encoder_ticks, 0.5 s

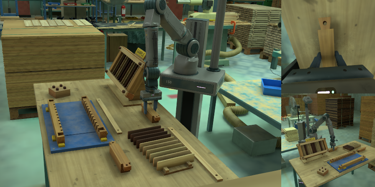R joints 28 44 16 130 -56 14 -5, 417 -87 34, -1 0 -100, 69 -72 0, 45. Torso joints 613. Base. Camera 1965 477 754, -87 -35 -35, -39 92 4
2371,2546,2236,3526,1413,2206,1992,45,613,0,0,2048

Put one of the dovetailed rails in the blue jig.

2394,2527,2262,3532,1431,2225,1974,29,614,0,0,2048
